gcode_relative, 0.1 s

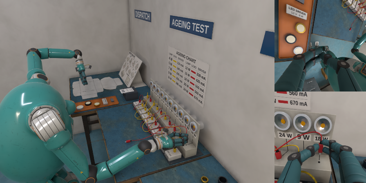R 655 -400 128, 98 -18 -2, -17 -97 15, 6, tips 0 -11 144, 12 12 146, -12 12 146. L 360 395 230, -2 -51 -86, -3 -86 51, 0, tips 0 5 144, 12 -3 146, -12 -3 146. Base. Camera 36 -984 824, 44 78 -45, 86 -51 -3

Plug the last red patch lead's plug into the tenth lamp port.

T1 G91 G1 X0.5 Y-0.3 Z-3.4 A-0.1 B-0.3 C0.1 S0.0
T2 G91 G1 X0.0 Y0.0 Z0.0 A0.0 B0.0 C0.0 S0.5
